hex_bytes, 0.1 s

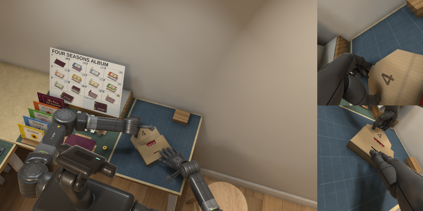R 94 1458 615, 0 100 2, -51 -2 86, 31, tips 56 104 74, 27 145 95, 4 154 102, -17 145 97, -40 122 86. L -92 1455 833, -1 100 -5, -8 -5 -100, 54, tips 15 -13 124, 21 -83 125, 4 -81 125, -12 -82 122, -28 -83 109. Camera 1473, 1 82 57, 100 -2 0

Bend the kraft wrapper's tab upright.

800800800800800800B3B8008008008008008008008008008008008008008008007FF80F80983E8007FB7458008008007FD80E7FE800800800800800800800800800
